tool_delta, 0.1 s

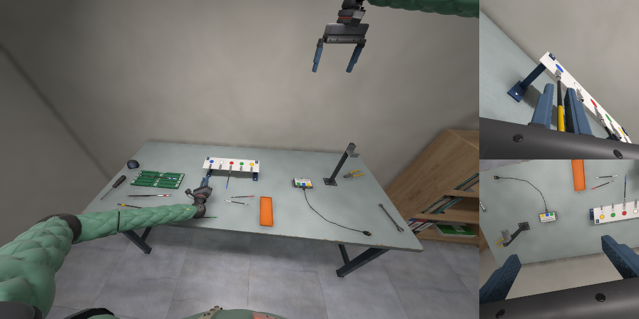R 328 138 637, 0 100 0, -100 0 4, 110. L -213 759 660, 5 -7 100, 83 -55 -8, 16. Camera 880, 0 67 74, 100 0 0

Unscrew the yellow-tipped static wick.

R500500500500500500500 L500501501495500561500
